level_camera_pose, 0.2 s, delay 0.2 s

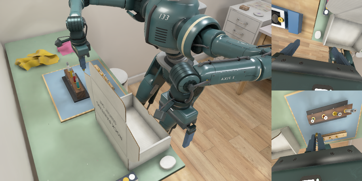R -239 616 853, 0 100 1, -49 0 87, 8. L 128 552 431, 0 100 0, -52 0 85, 110. Base. Camera 801, 1 67 74, 100 -2 0
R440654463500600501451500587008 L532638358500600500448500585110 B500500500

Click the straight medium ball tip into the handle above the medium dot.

R432656457500600500451500587000
